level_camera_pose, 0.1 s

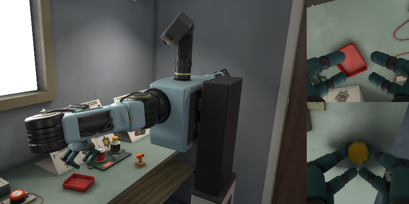R 201 605 1502, 0 100 0, 90 0 -44, 25, tips 18 -20 130, 19 21 130, -19 9 126, -19 -9 126. L -269 490 871, 0 100 0, -71 -1 -70, 32, tips 19 24 109, 19 -24 109, -19 -24 110, -19 24 109. Base. Camera 622, 1 24 97, 100 -3 0
R550651625500600500590500456025t500500500i500500500m500500500r500500500 L433622468500600500429499430032t500500500i500500500m500500500r500500500 B500500500

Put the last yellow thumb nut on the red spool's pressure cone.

R546646623500600500594500467010t500513496i500480493m500494498r500507498
